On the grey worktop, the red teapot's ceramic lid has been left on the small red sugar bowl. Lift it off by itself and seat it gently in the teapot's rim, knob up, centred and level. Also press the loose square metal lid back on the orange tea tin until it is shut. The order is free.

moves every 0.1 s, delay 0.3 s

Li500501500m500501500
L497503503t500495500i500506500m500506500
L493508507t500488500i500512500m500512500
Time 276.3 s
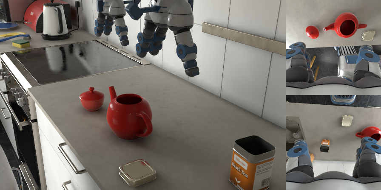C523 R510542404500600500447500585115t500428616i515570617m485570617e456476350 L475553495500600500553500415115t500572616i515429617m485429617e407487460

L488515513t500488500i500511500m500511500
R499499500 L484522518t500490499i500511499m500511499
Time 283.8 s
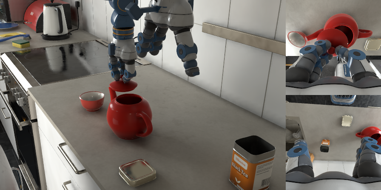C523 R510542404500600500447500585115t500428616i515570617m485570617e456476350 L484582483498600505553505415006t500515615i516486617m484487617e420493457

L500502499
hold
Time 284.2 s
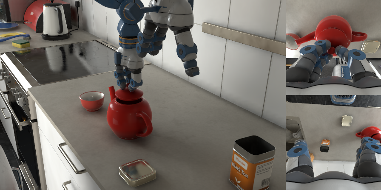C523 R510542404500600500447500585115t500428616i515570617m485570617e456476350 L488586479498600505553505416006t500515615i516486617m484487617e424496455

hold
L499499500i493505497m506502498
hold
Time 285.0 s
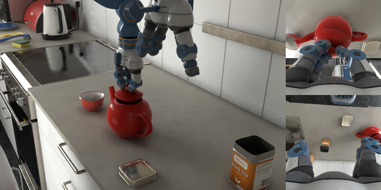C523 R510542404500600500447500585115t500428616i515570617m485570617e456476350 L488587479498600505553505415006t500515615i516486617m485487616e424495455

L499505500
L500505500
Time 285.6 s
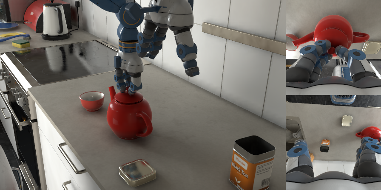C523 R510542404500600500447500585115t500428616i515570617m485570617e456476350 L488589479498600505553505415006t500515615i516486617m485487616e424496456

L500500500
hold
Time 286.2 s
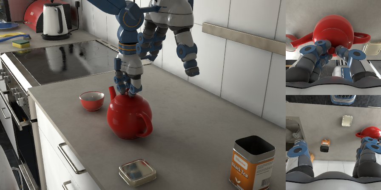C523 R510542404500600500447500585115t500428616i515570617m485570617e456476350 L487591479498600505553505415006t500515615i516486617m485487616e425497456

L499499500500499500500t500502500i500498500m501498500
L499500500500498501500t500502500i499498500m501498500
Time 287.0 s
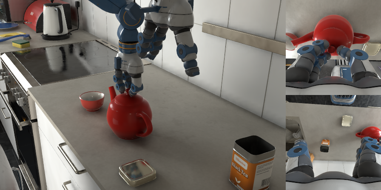C523 R510542404500600500447500585115t500428616i515570617m485570617e456476350 L487590479498600505555505417014t500519615i517482617m484483617e425497455

L480465507498500499500i500486500
L469473511497500500500t500509500m500492500
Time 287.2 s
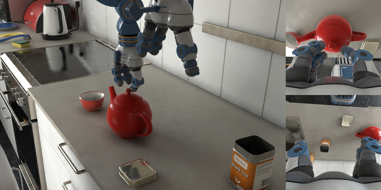C523 R510542404500600500447500585115t500428616i515570617m485570617e456476350 L487585479498600505555505417030t500527616i516474617m485474617e423495455

L464482513497500500500
L467488512
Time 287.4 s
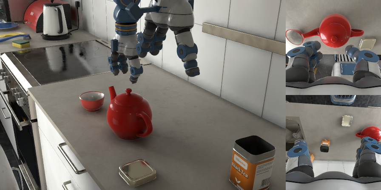C523 R510542404500600500447500585115t500428616i515570617m485570617e456476350 L485575480499600504555504417057t500541616i515461617m485461617e419491454

L473492509499500500500
L482495506499500500500
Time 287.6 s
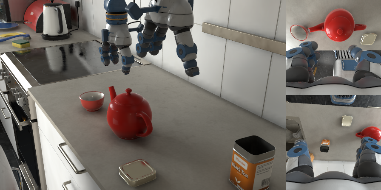C523 R510542404500600500447500585115t500428616i515570617m485570617e456476350 L479571482499600503555503417066t500545616i515457617m485457617e413487455

L490497504
L495499502
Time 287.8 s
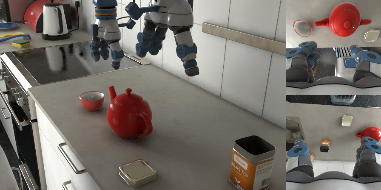C523 R510542404500600500447500585115t500428616i515570617m485570617e456476350 L470568485500600501555501417069t500547616i515455617m485455617e406484456

hold
hold
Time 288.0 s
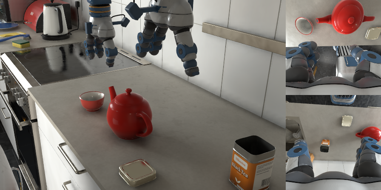C523 R510542404500600500447500585115t500428616i515570617m485570617e456476350 L467567487500600500555500417069t500547616i515455617m485455617e403482457

hold
R497510503t500504500i500495500m500495500
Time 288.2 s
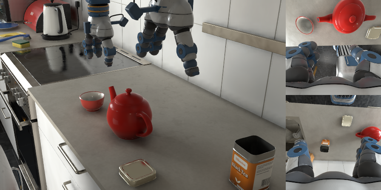C523 R510542404500600500447500585115t500428616i515570617m485570617e456476350 L466567487500600500555500417069t500547616i515455617m485455617e402482457

R494522508501500499500t500505500
R491534513i500496500m500496500
R489542516501500498500t500504499i500496499m500496499 L500499500
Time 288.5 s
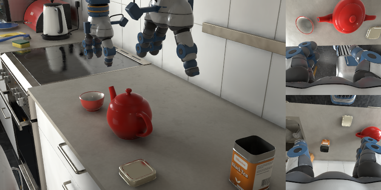C523 R510542404500600500447500585115t500428616i515570617m485570617e456476350 L466567487500600500555500417069t500547616i515455617m485455617e402482457

R488547517501500498500t500502500i500499500m500499500
R487547516501500498500t500509502i500493501m500493501
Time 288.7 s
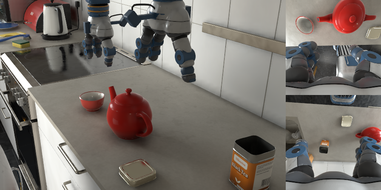C523 R509547406500600500447500585112t500432616i515566618m485566618e457476351 L466567487500600500555500417069t500547616i515455617m485455617e402482457

R488547516501500498500t500502500i500499500m500499500
R488547516502500498500t500506501i500495501m500495501
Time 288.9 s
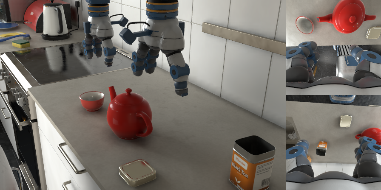C523 R507556409502600501447500585108t500434616i515564618m485564618e458477354 L466567487500600500555500417069t500547616i515455617m485455617e402482457

R488548515t500497499i500502499m500502499
R489548515501500498500t500497499i500502499m500502499
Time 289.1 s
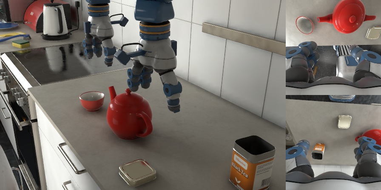C523 R504567413503600501447500585104t500436616i515563618m485563618e459479358 L466567487500600500555500417069t500547616i515455617m485455617e402482457

R490548515501499498500
R489547514502499498500
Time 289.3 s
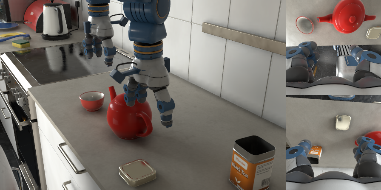C523 R501577417504600502447500585099t500439617i515561618m485561618e461481363 L466567487500600500555500417069t500547616i515455617m485455617e402482457

R491541511
R493533508
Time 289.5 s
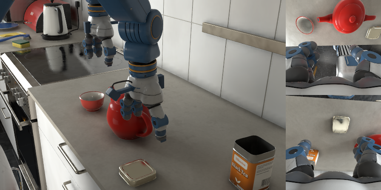C523 R499588420505600503447500585101t500438616i515561618m485561618e464484369 L466567487500600500555500417069t500547616i515455617m485455617e402482457

R496525505
R498517503
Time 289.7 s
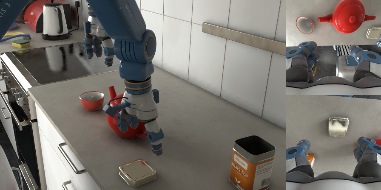C523 R497599423507600504446500584103t500436616i515562617m485562617e466488375 L466567487500600500555500417069t500547616i515455617m485455617e402482457

R499509501
R499504500
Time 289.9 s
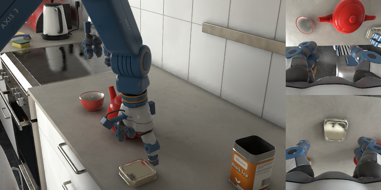C523 R495606425507600504446500584104t500436616i515563617m485563617e467492381 L466567487500600500555500417069t500547616i515455617m485455617e402482457

hold
hold
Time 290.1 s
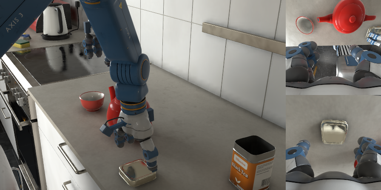C523 R495611426507600504446500584104t500436616i515563617m485563617e468495383 L467567487500600500555500417069t500547616i515455617m485455617e402482457

R500500500
hold
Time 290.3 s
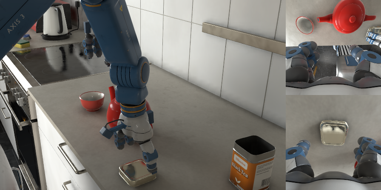C523 R495612426507600505446500584104t500436616i515563617m485563617e468495384 L466567487500600500555500417069t500547616i515455617m485455617e402482457

R500501499t500503500i500497500m500497500
R500506499t500505500i500495500m500495500
R499512500t500505500i500495500m500495500
R500516500t500503501i500497501m500497501
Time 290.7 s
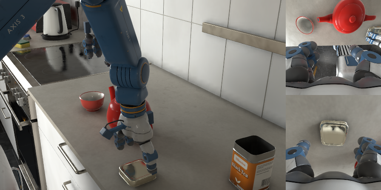C523 R495612426507600505446500584104t500436616i515563617m485563617e468495384 L466567487500600500555500417069t500547616i515455617m485455617e402482457

R500518500t500509501i500493501m500493501
R500517500t500502500i500498500m500498500
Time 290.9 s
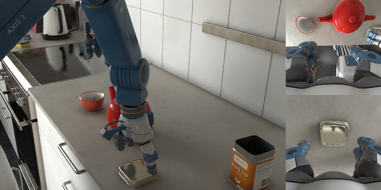C523 R495613426507600505446500584099t500438616i515560617m485560617e468496384 L466567487500600500555500417069t500547616i515455617m485455617e402482457

R500513500t500505500i500495500m500495500
R500508499t500497499i500501499m500501499
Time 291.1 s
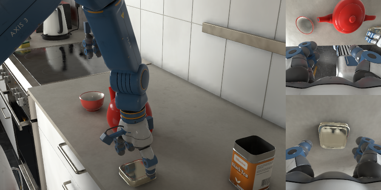C523 R495616426507600505446500584095t500441616i515558617m485558617e469498386 L466567487500600500555500417069t500547616i515455617m485455617e402482457

R499505499i500502500m500502500
hold
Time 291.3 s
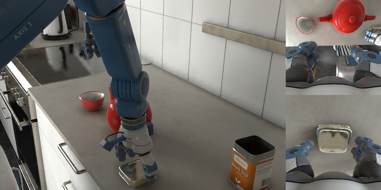C523 R495621426507600504446500584088t500445617i515555618m485555618e470501388 L467567487500600500555500417069t500547616i515455617m485455617e402482457

hold
hold
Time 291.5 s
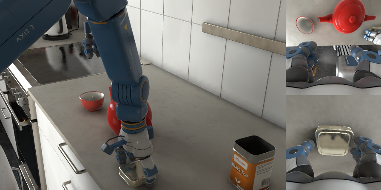C523 R495623426507600505446500584086t500445616i515554618m485554618e471502389 L466567487500600500555500417069t500547616i515455617m485455617e402482457

hold
Rt500506500i500495500m500495500
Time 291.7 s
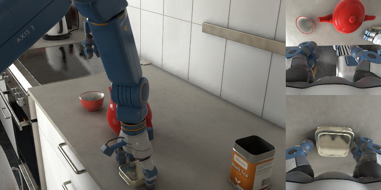C523 R495623426507600505446500584091t500443616i515556618m485556618e471502389 L466567487500600500555500417069t500547616i515455617m485455617e402482457

Rt500512500i500489500m500489500
Rt500512500i500489500m500489500
Rt500511500i500488500m500489500
Rt500504500i500498500m500498500
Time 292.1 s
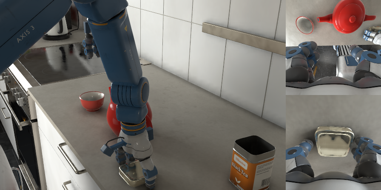C523 R495623426507600505446500584090t500443616i515556618m485556618e471502389 L466567487500600500555500417069t500547616i515455617m485455617e402482457

Rt500513499i500491500m500491500
Rt500522496i500483498m500483498
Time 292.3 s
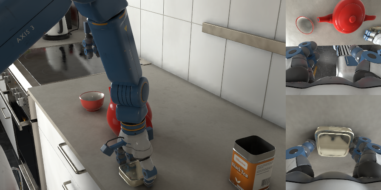C523 R495623426507600505446500584080t500449616i515552618m485551618e471502389 L466567487500600500555500417069t500547616i515455617m485455617e402482457

Rt500524495i500480498m500480497
R500497500t500524495i500479498m500478497
R500492500i500478497
R500486500
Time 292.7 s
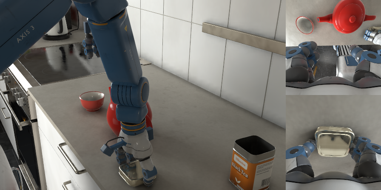C523 R495623426507600505446500584076t500451616i515550617m485550618e471502389 L466567487500600500555500417069t500547616i515455617m485455617e402482457

R499482500
R499481500e492488494
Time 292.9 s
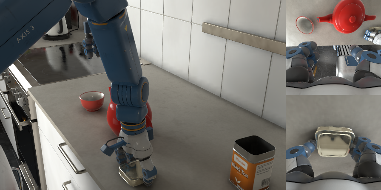C523 R495623426507600505446500584075t500452616i515550617m485550617e471502389 L466567487500600500555500417069t500547616i515455617m485455617e402482457

R500484500
R500489500
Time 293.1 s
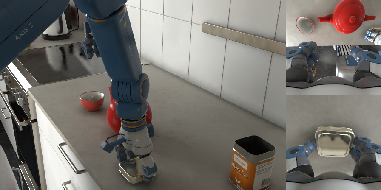C523 R495620426507600505446500584075t500452616i515550617m485550617e470500388 L467567487500600500555500417069t500547616i515455617m485455617e402482457

R500494500
hold
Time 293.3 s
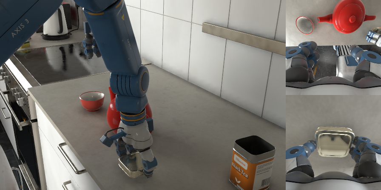C523 R495616426507600505446500584075t500452616i515550617m485550617e468497386 L466567487500600500555500417069t500547616i515455617m485455617e402482457

hold
R499499500
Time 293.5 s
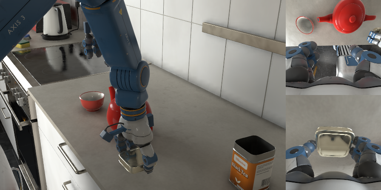C523 R495613426507600505446500584075t500452616i515550617m485550617e467496385 L466567487500600500555500417069t500547616i515455617m485455617e402482457

hold
hold
